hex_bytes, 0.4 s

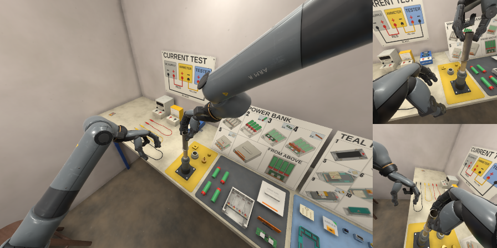R -2 325 353, -33 94 -13, -41 -1 91, 16, tips 17 28 124, 25 62 125, 6 59 125, -13 41 61. L -151 425 356, 41 89 -23, -46 -2 -89, 60, tips 17 -8 124, 27 -85 125, 6 -85 125, -13 -40 66. Base. Head 3 38. Camera 575, 0 61 79, 100 0 0

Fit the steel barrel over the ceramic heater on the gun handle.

7D17F4870800800800FD7800800800800800800800800800800800800800800800800800800610800800800800800800800800800800800800800800800800800
